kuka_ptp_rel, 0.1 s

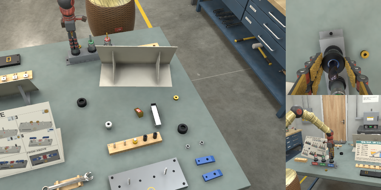R joints 38 16 30 86 0 48 61, 496 -365 124, 0 0 -100, -99 15 0, 48. Torso joints 261. Base. Camera 1791 -471 1146, -59 26 -76, 36 93 4

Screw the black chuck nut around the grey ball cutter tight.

PTP_REL {A1 -0.22, A2 0.01, A3 -0.08, A4 -0.05, A5 -0.64, A6 0.19, A7 12.86}
GRIP(36.5)
